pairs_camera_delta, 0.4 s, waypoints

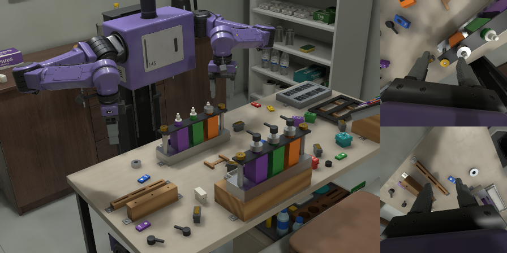R -242 29 1505, 4 88 47, -14 -47 87, 50. L 119 -118 1729, 4 88 47, -98 -6 20, 58. Base. Camera 926, -5 -88 -47

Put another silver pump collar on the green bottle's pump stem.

R: position x=+0 y=+0 z=+0 | L: position x=+89 y=+19 z=+1 rotation rx=-2.0 ry=-38.4 rz=-20.5 | base forward=+0 left=+0 turn_left=+0.0
